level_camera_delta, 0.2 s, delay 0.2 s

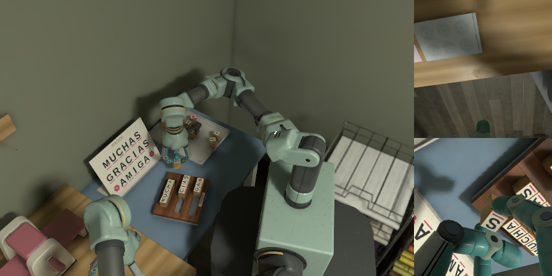R -108 1056 886, 0 100 0, 4 0 -100, 29, tips 0 27 106, 17 9 147, -18 9 147. L -203 913 411, 0 100 0, 23 0 97, 142, tips 0 82 147, 71 -41 147, -71 -41 147. Base. Camera 1161, 0 73 68, 100 0 0

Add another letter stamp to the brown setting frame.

R486505464499532500485t500500500i489499496m511499496 L500500500500500500500 B500500500
